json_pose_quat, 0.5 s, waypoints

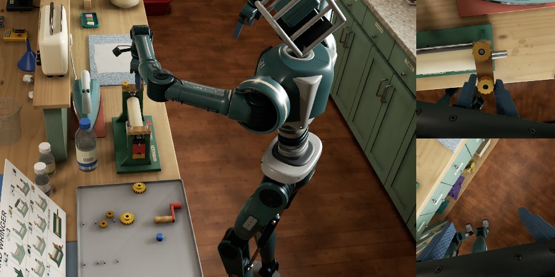R 356 -289 1193, 26 1 -96, 0 -100 -1, 110. L 571 110 1063, 1 1 -100, 37 -93 0, 31. Base. Camera -415 1521 2286, 33 -68 -65, -86 -50 9
{"right": {"position": [0.356, -0.289, 1.193], "rotation": [0.005, -0.991, 0.000, -0.132], "gripper": 0.110}, "left": {"position": [0.571, 0.110, 1.063], "rotation": [0.002, -0.982, -0.190, -0.003], "gripper": 0.031}, "base": [0.000, 0.000, 0.000]}

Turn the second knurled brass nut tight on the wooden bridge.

{"right": {"position": [0.357, -0.288, 1.193]}, "left": {"position": [0.571, 0.111, 1.064], "rotation": [0.000, -0.711, -0.703, -0.005]}}
